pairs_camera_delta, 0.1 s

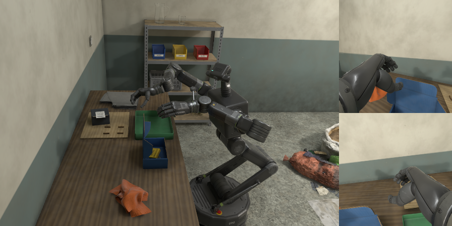R -191 -55 1623, -43 86 -29, -90 -42 11, 46, tips 15 16 124, 21 78 125, 4 77 125, -12 78 121, -28 80 109. L -36 -3 1426, -83 40 39, 50 23 83, 47, tips 15 -16 125, 21 -78 126, 4 -77 126, -12 -78 121, -27 -81 109. Base. Camera 967, 4 -89 -46

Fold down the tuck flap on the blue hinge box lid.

R: position x=+1 y=+9 z=+6 rotation rx=+6.0 ry=-6.9 rz=-3.3 grip=-1 thumb thumb_x=+0 thumb_y=+0 thumb_z=+0 index index_x=+0 index_y=+0 index_z=+0 middle middle_x=+0 middle_y=+0 middle_z=+0 ring ring_x=+0 ring_y=+0 ring_z=+0 little little_x=+0 little_y=+0 little_z=+0 | L: position x=-14 y=-6 z=+10 rotation rx=-8.5 ry=+1.9 rz=+0.8 thumb thumb_x=+0 thumb_y=+0 thumb_z=+0 index index_x=+0 index_y=+0 index_z=+0 middle middle_x=+0 middle_y=+0 middle_z=+0 ring ring_x=+0 ring_y=+0 ring_z=+0 | base forward=+0 left=+0 turn_left=+0.0
